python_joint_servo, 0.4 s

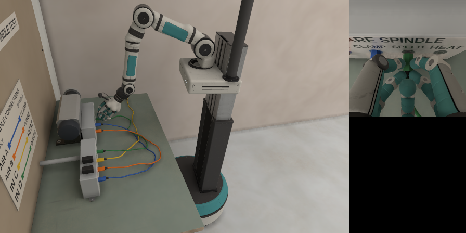R joints 0 60 113 -12 -34 147, 639 26 69, 65 11 -75, -50 -68 -54, 19, tips 0 -21 147, 19 -6 147, 4 10 145, 12 -17 93, -12 0 145. Torso joints 863. Base. Camera 422 1256 904, -15 -82 -56, -99 14 7
arm.servo_j([0.008, 1.046, 1.968, -0.215, -0.598, 2.558])
arm.gripper.move(0.019)
arm.move_thumb(0.000, -0.021, 0.147)
arm.move_index(0.019, -0.006, 0.147)
arm.move_middle(0.004, 0.010, 0.145)
arm.move_ring(0.012, -0.017, 0.093)
arm.move_little(-0.012, 0.000, 0.145)
torso.move(0.863)
base.move(0.000, 0.000, 0.000)

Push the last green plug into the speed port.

arm.servo_j([-0.002, 1.067, 1.929, -0.188, -0.657, 2.554])
arm.gripper.move(0.006)
arm.move_middle(-0.003, -0.003, 0.136)
arm.move_ring(0.012, -0.017, 0.094)
arm.move_little(0.003, 0.002, 0.136)
